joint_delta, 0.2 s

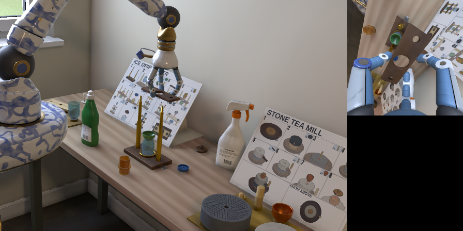R joints 3 28 -20 97 11 58 -27, 507 -152 940, -1 0 -100, 100 0 -1, 56, tips 0 -40 147, 27 20 146, -27 20 146. Torso joints 495. Base. Camera -466 -1227 1441, 64 67 -37, 74 -67 8

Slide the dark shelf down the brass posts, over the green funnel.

R499486498523497490497485t500507499i497497500m503497499
